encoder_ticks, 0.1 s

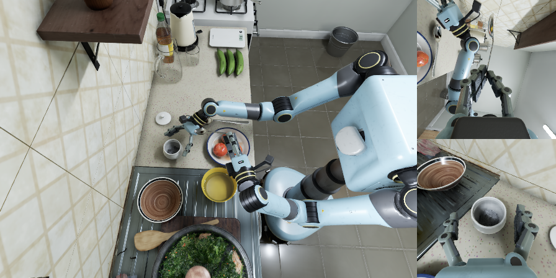R joints 49 -7 54 -147 56 -44, 764 -49 68, 64 55 -53, 65 -76 -1, 104. L joints 32 -3 106 72 -80 54, 543 7 276, 31 -95 -5, 15 0 99, 2. Torso joints 428. Camera 606 399 965, 1 -48 -88, -100 -4 1
2609,1969,2667,371,2682,1544,104,2411,2010,3249,2869,1134,2666,2,428

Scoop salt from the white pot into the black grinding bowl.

2628,1965,2599,386,2637,1515,104,2411,2011,3248,2870,1134,2665,0,428
